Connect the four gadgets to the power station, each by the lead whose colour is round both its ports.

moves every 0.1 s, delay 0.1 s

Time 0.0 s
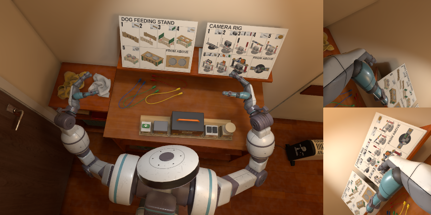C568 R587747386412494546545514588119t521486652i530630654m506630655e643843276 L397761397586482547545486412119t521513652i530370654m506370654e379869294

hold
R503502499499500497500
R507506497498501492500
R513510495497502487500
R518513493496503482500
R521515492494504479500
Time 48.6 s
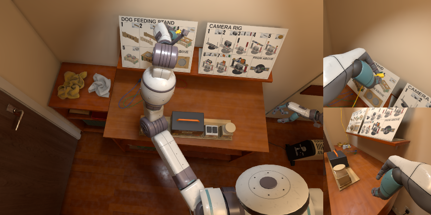C568 R677806360450586488454486588019t521531653i522585655m509555593e770765243 L511685417554566552567504426000t522456653i524428655m509444579e485760335

hold
hold
hold
hold
hold
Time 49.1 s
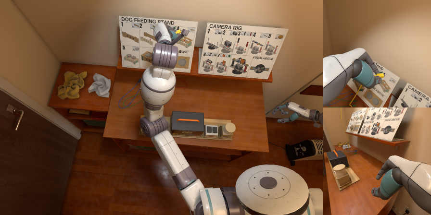C568 R677806360450586488454486588019t521531653i522585655m509555593e770765243 L511685417554566552567504426000t522456653i524428655m509444579e485760334

hold
hold
hold
hold
hold
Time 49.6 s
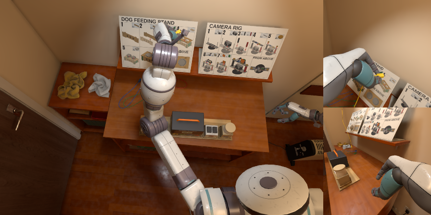C568 R677806360450586488454486588019t521531653i522585655m509555593e770765243 L511685417554566552567504426000t522456653i524428655m509444579e485760334

hold
hold
hold
hold
hold
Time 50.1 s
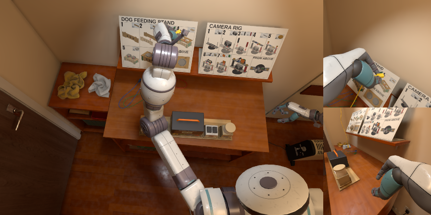C568 R677806360450586488454486588019t521531653i522585655m509555593e770765243 L511685417554566552567504426000t522456653i524428655m509444579e485760335

hold
hold
hold
hold
hold
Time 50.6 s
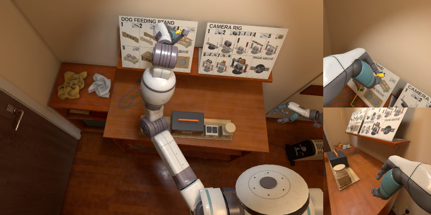C568 R677806360450586488454486588019t521531653i522585655m509555593e770765243 L511685417554566552567504426000t522456653i524428655m509444579e485760334

hold
hold
hold
hold
hold
